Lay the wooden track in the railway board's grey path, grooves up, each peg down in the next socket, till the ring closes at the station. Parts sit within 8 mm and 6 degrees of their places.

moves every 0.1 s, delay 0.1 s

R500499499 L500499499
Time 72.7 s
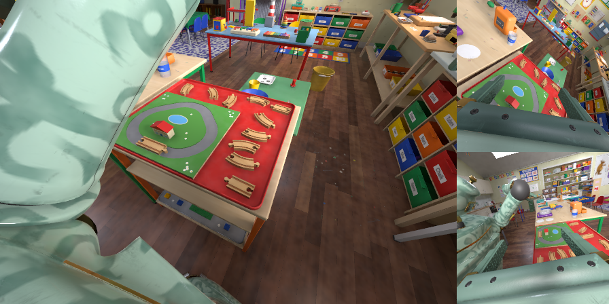C550 R558515284407507537537495593110e606573225 L431512344521550584595468495110e490491302 E532550

B500500504
B500500516
L499500500 B501500531
B502501546
B502501557
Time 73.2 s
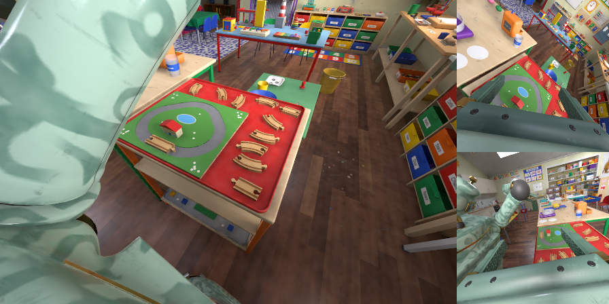C550 R558515284407507537537495593110e607573223 L431511344521550584595468495110e492492301 E532550

R498500500 B502501565
B502501570
B502501570
B502501568
B502501561
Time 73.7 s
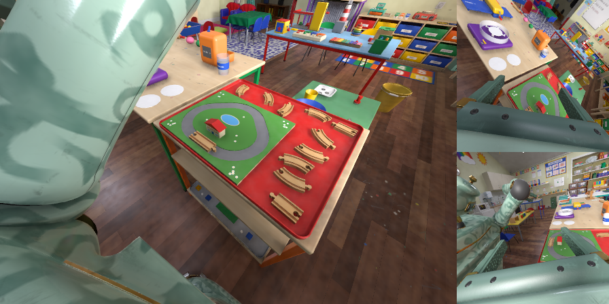C550 R558515284407507537537496593110e607573222 L431512344521550584595468495110e493491301 E532550

R500499499 B502501552
B501501539
L500499499 B501500525
hold
hold
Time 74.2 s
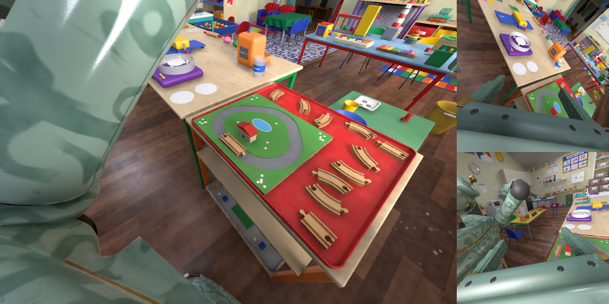C550 R558515284407507537537496593110e607573225 L431512344521550584595468495110e491491301 E532550

hold
hold
hold
hold
hold
R500503500e504500496 L500503500
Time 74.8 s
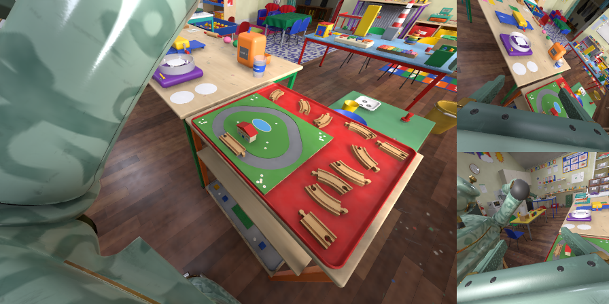C550 R558515284407507537537496593110e606573225 L431511344521550584595468495110e490491302 E532550

R501510501e511504491 L501510501e502502496
R501518502e516510490 L501518502499500500500e503504493
R501524502499500501500e516516491 L501523502e503508495
R501527501e514519491 L500526501e502510497
R500523499e512519494 L499523499e501510498
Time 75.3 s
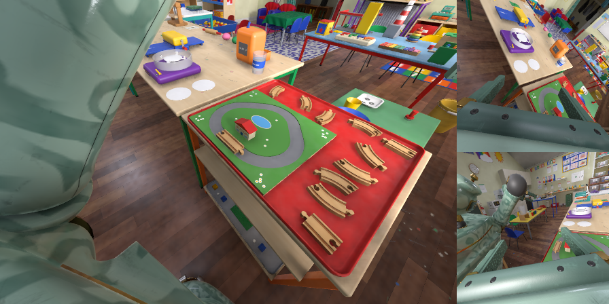C550 R556517281407507537537497593110e610570217 L429513341521551583595468495110e489486296 E532550

R499520498e511518498 L499521498e500510498
R499519498e511518499 L499521498e500509497
R499516498501500499500e511516500 L499517498e499508496
R498509497e511510501 L498509497501500500500e499506494
R498501496e507502500 L497501496e498501494
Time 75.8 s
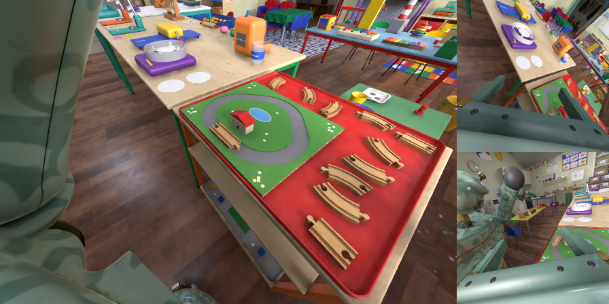C550 R552515274407507537537496593110e612567209 L425511334521551584595468495110e485478289 E532550

Re502499498 L498499497e499498497
hold
hold
R500501501
E494498
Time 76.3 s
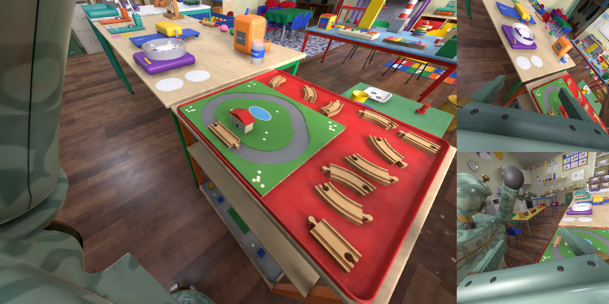C550 R551514273407507537537496593110e613566208 L424510333521550584595468495110e484477286 E532550

E474489
E444478
E421468
E415466
E433473
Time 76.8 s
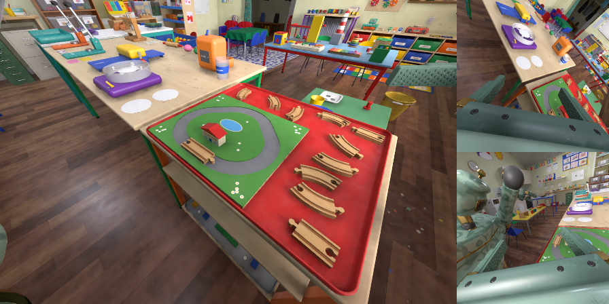C544 R540516283401507514514496599110e616568235 L402512312501550587593468517110e471479280 E518544

hold
hold
hold
hold
hold
hold
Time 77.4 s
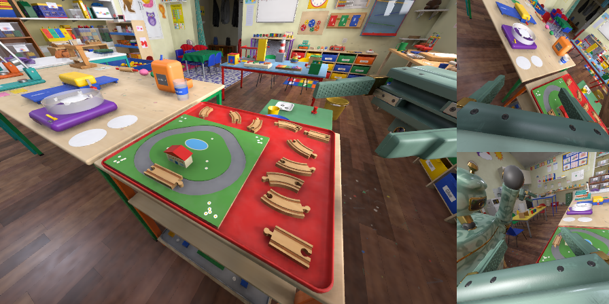C540 R529517289400507496496496600110e613570255 L389513292485550585589468534110e463480274 E507540

hold
R499500499
R496504500500501497500
R491511502499503493500e507489499
R487518504498506488500e513481496
R486526506497509485500e515476494
R488534507497511483500e517472491
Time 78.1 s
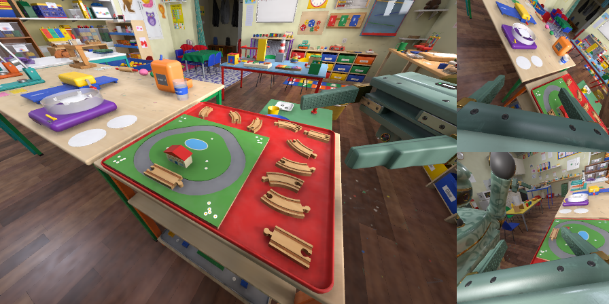C540 R525523291402520502502499600110e615565255 L389513292485550585589468534110e463480274 E507540

R494540508497513481500e519469487
R502543508496515482500e520467482
R509543508497516483500e520468478
R516541507497516486500e517472476
R519535504498515489500e514476475
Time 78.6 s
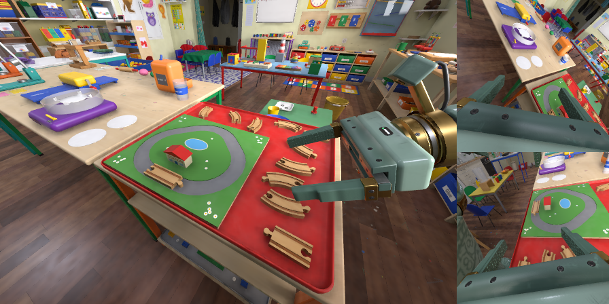C540 R525546295417550524528501596110e625549247 L389513292485550585589468534110e463480274 E507540

R520529502498513492500e512482476
R518522500498511494500e509486479
R514516499499508496500e506490484
R508509499499505498500e504494490
R504504499
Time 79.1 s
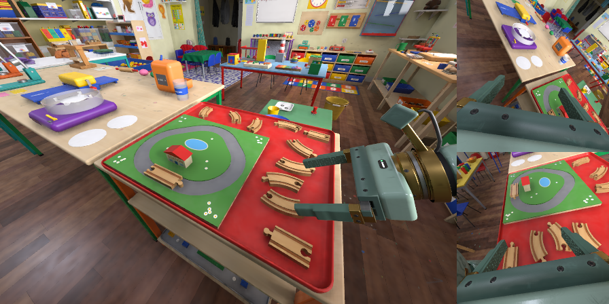C540 R534559296429560537547500588110e631540235 L389513292485550585589468534110e463480274 E507540

hold
hold
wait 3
R499499499
hold
hold
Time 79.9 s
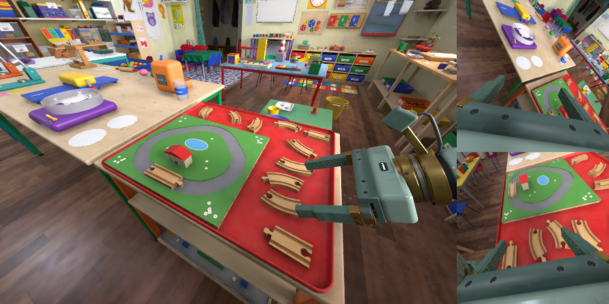C540 R535559296430560538548500588110e631540234 L389513292485550585589468534110e463480274 E507540

R496504501501500500460
R491510503501500500460
R488517504500500500460
R487522505500500500482
R489525504
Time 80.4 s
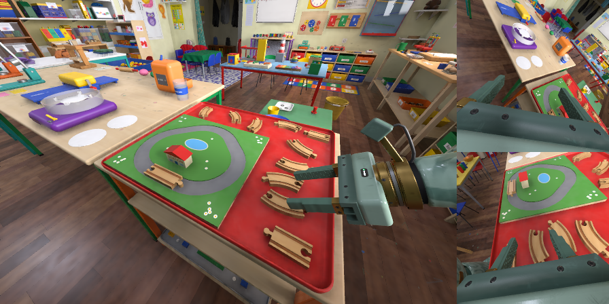C540 R531565298430560538547500588057e630542237 L389513292485550585589468534110e463480274 E507540

R492525502
R496520500
R499514500500500499500
R500511499
R500509499
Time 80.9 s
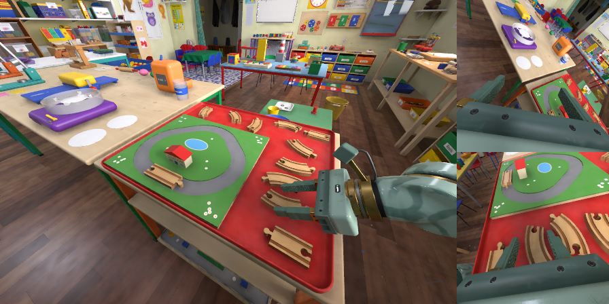C540 R528576299430560538547500588056e628547241 L389513292485550585589468534110e463480274 E507540

R500505499
hold
hold
R500499500500500500460
R500499500500500500460
R500499500500500500460
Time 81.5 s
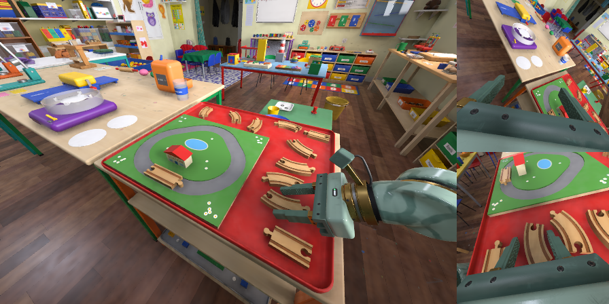C540 R528578299430561538547500588045e628548241 L389513292485550585589468534110e463480274 E507540

R500499499500500500490
R500498499500500500490
R499491500501500500490
R496482501
R488472503500501500500e493487517
R479466506500503500500e487484528
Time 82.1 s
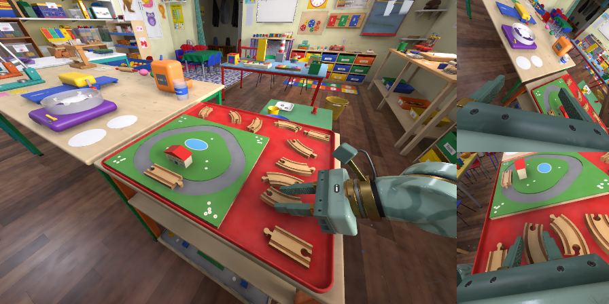C540 R527574299430560538547499588039e628547242 L389513292485550585589468534110e462480274 E507540

R469466509500504500500e479485538
R460469511500505501500e471486545
R455475512500506501500
R454481514500506500500
R453485516501506500500
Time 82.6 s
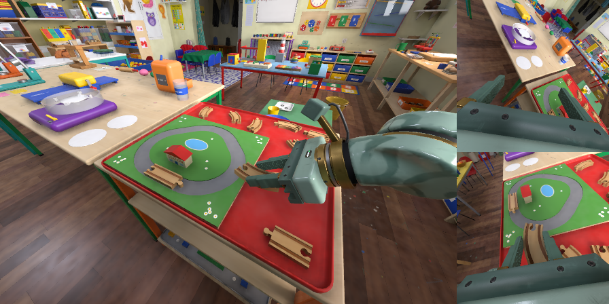C540 R509558305433561543554500584039e615539263 L389513292485550585589468534110e463480274 E507540

R453488518501506501500
R453491519501506501500
R453494520500506500500e450488526
R452497520500506500500e449488521
R451499518501506500500
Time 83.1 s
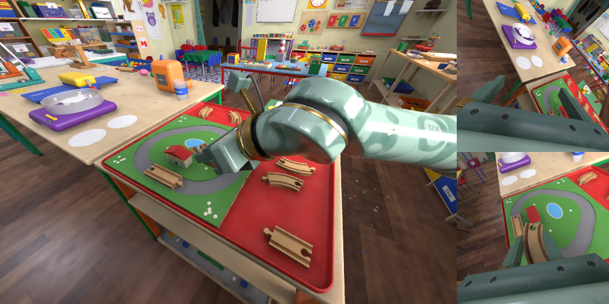C540 R484552315438561550563500578039e589532282 L389513292485550585589468534110e463480274 E507540

R452501516501506500500
R452504515500506500500
R452507515500506501500
R452510515501506501500
R453515515501506500500
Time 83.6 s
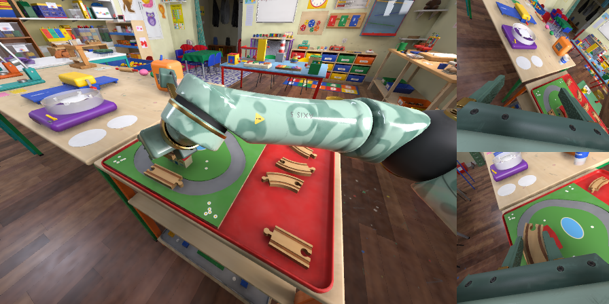C540 R457554324444561557571500570039e560530289 L389513292485550585589468534110e463480274 E507540

R456519515501506500500e449504494
R463524513501505500500e458503492
R472527510500503500500e467510493
R484524506
R494519503500501500500
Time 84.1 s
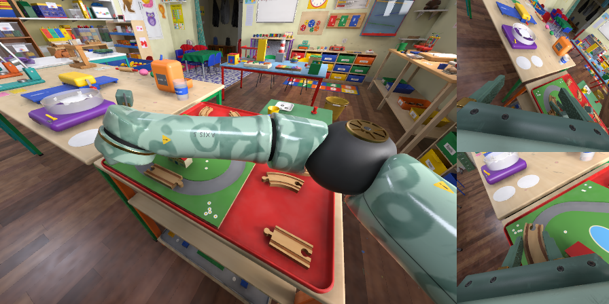C540 R436565332450561562578499563039e534532286 L389513292485550585589468534110e463480274 E507540

R499510501
hold
hold
hold
hold
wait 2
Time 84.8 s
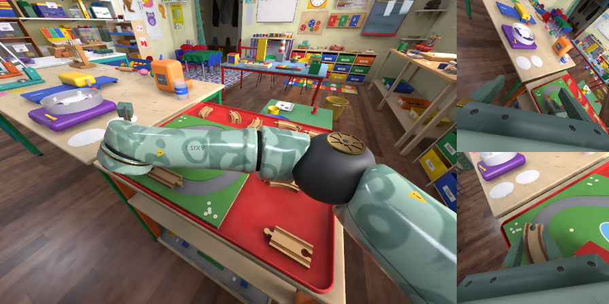C540 R434570333451561563578500562039e532535285 L389513292485550585589468534110e463480274 E507540

hold
R501501501501500500500
R502503503
R502504502
R501504500
R500504499
R500504499500501500500
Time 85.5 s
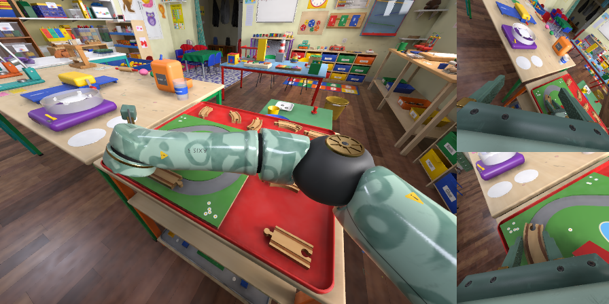C540 R434571334451560563578499562039e533537285 L389513292485550585589468534110e463480274 E507540

R500505499
R500506499
R500506500
R500504500
R500502499
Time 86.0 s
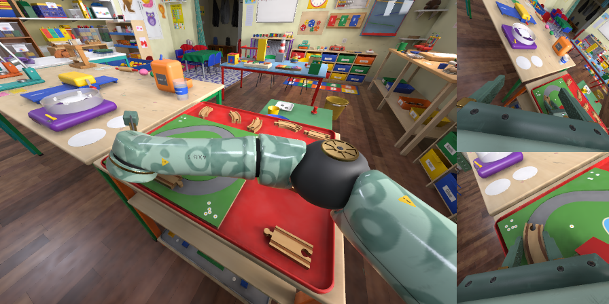C540 R434575334451560563579499561039e532539285 L389513292485550585589468534110e463480274 E507540

hold
hold
R500500499500500500514
hold
hold
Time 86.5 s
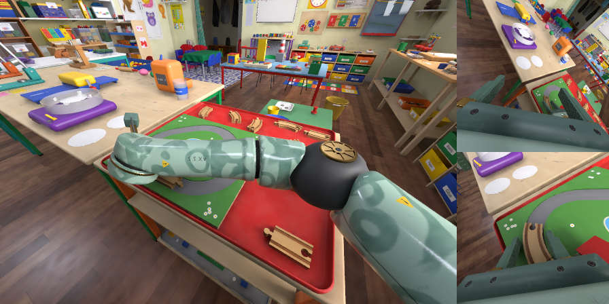C540 R434575334451560563579499561053e532539285 L389513292485550585589468534110e463480274 E507540

hold
R500498500
R500491500
R501482500
R503470501
R505462504
R511458509
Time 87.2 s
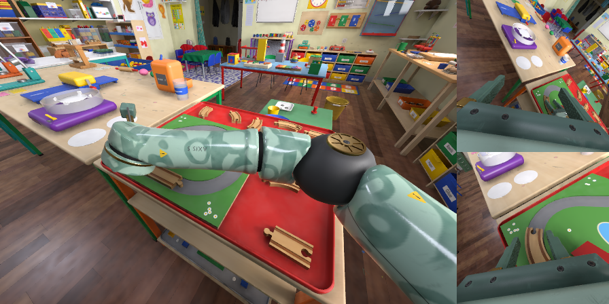C540 R435568334451560563579499561053e533535285 L389513292485550585589468534110e463480274 E507540

R517459513
R524472517
R527488519
R521502516
R512508509
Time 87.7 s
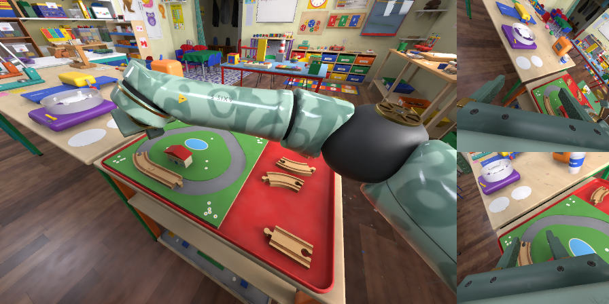C540 R445552342451560563579499561053e541527287 L389513292485550585589468534110e463480274 E507540

R505506504
hold
hold
hold
B501500501
B502501503
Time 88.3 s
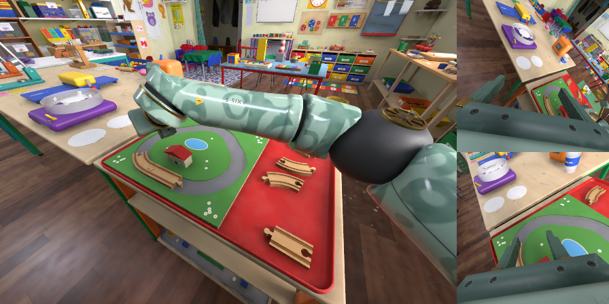C540 R448554344451560563579499561053e544528288 L389513292485550585589468534110e463480274 E507540

B504503507
R500500499 B507505511
B509507514
B511508517
B513509520
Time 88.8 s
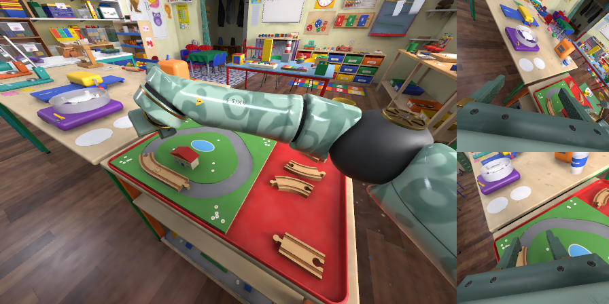C540 R449554344451560563579499561053e544529288 L389513292485550585589468534110e463480274 E507540

B514510522
B515511524
B516512526
B517512527
B518512527
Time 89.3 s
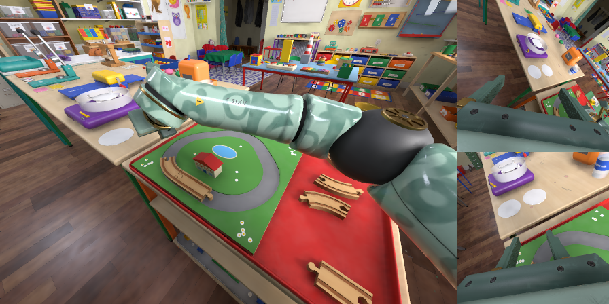C540 R449554344451560563579499561053e544529288 L389513292485550585589468534110e463480274 E507540

B518513527
B517513527
B516512526
B515511524
B514510522
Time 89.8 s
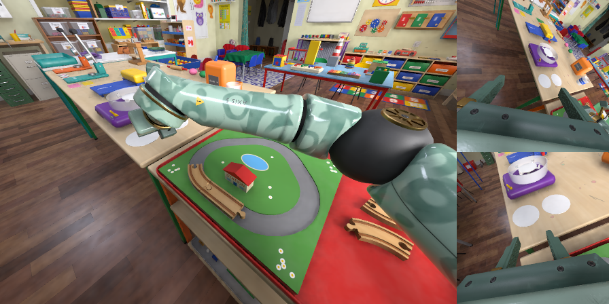C540 R449554344451560563579499561053e544529288 L389513292485550585589468534110e463480274 E507540

B513509520
B511508517
B509506514
B507504511
B505503507
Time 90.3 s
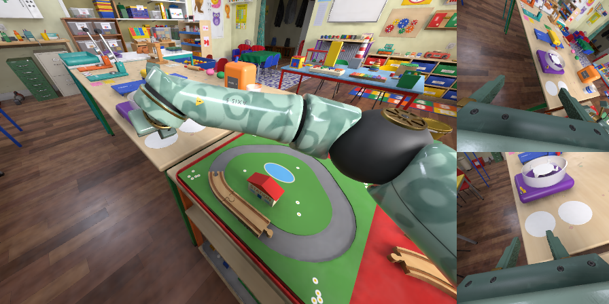C540 R449554344451560563579499561053e544528287 L389513292485550585589468534110e463480274 E507540

hold
hold
hold
hold
hold
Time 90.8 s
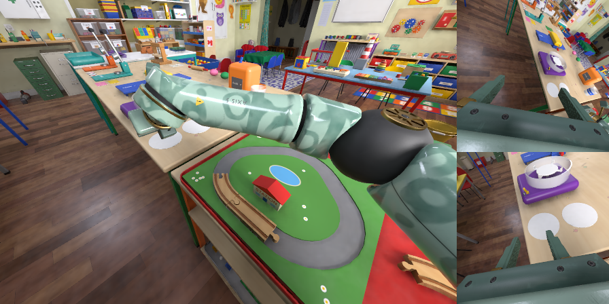C540 R449554344451560563579499561053e544529288 L389513292485550585589468534110e462480274 E507540

E496501
E478502
E448505
E414508
E386511
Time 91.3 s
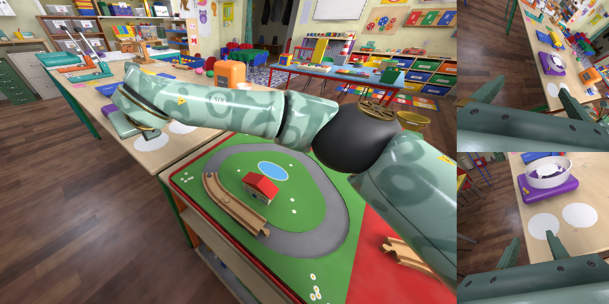C541 R435554337444560557571499571053e536528293 L382513278475550583584468545110e457480269 E500541

E373512
E377511
E396509
E429506
hold
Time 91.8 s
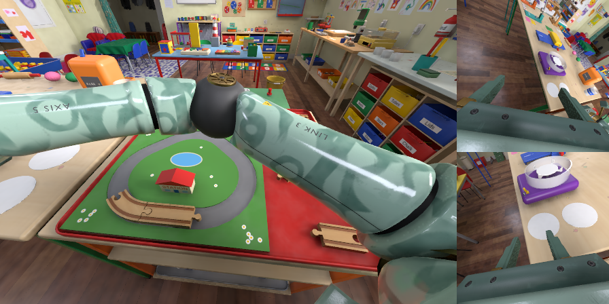C544 R384553281421560513516499599053e492527304 L376512202431550552542468585110e442479239 E465544

hold
hold
hold
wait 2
R501499501
R504499508500503500500
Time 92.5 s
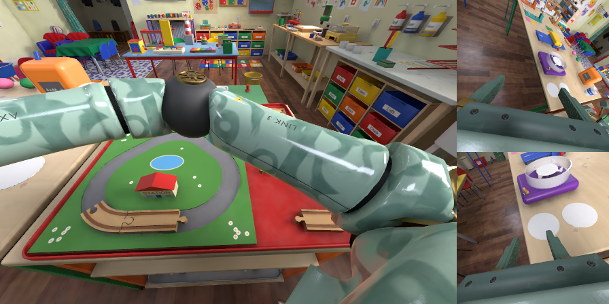C544 R380553271420560506507499600053e486527304 L379511191427550546534468588110e442479234 E460545

R508499518500506500500
R512499530500510500500
R516499540500514499503
R519499548500516499500
R520500551500517499500
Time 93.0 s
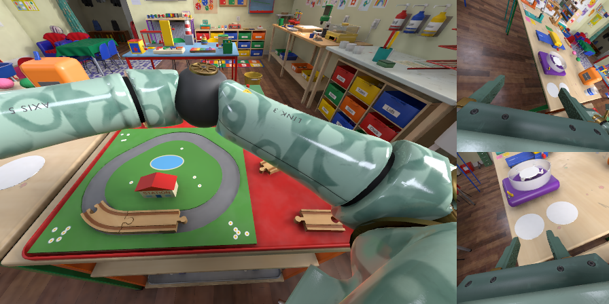C544 R385553283422561518522499598056e490525309 L379511191427550546534468588110e442479234 E460545

R521501551500518499500
R522501551500518499500e516488514
R522502552500518499500e516483511
R522503551500518499500
R522503551499518499500
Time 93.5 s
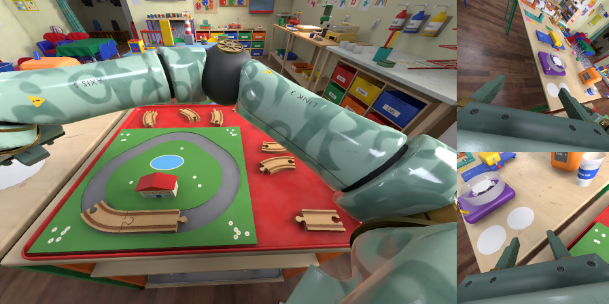C544 R396554311433562541552499585056e500520318 L379511191427550546534468588110e442478234 E460545

R522504550499518499500e512491507
R522505551500518499500e511489505
R523505550500518499500e509497506
R523507550500518499500e507503506
R523509550500518500500e505503505
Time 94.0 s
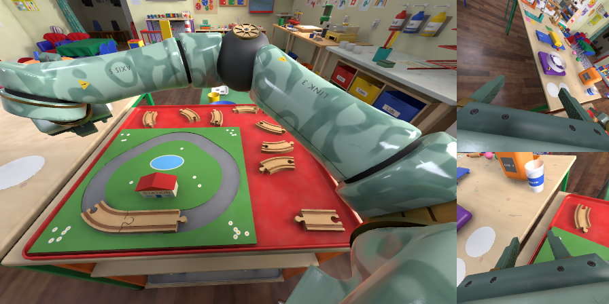C544 R409556339451563560578500563056e506517322 L379511191427550546534468588110e442479234 E460545

R523510548499517500500e503500503
R522512546499517500500e501501501
R521513543500516499500e499507501
R518514537500513499500
R513513527500510500500
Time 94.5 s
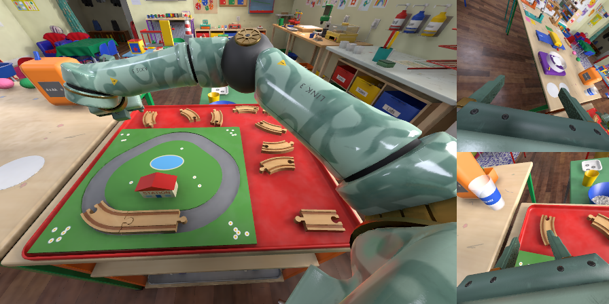C544 R421563365473564572594500535056e507519324 L379511191427550546534468588110e442479234 E460545

R509509517500506500500
R505504507500503500500
R502501502
hold
hold
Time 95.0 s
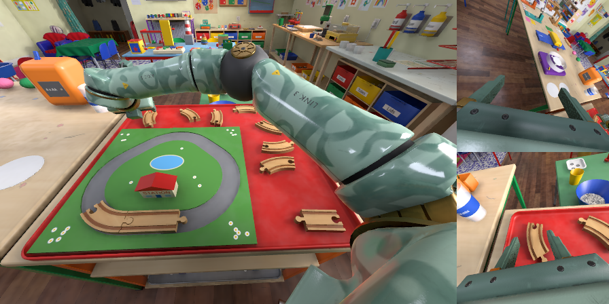C544 R425567374481565574597500525056e507522324 L379511191427550546534468588110e442478234 E460545

R498503506
R497508513
R498513511
R499514506501500500500
R499513502
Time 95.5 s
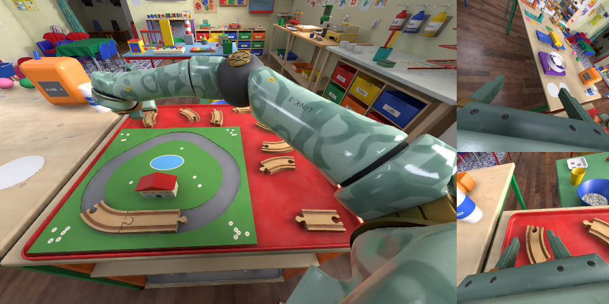C544 R424571378481565574597500525056e505526324 L379511191427550546534468588110e442478234 E460545

R500510500
R501506500
hold
hold
R500498499500500500460
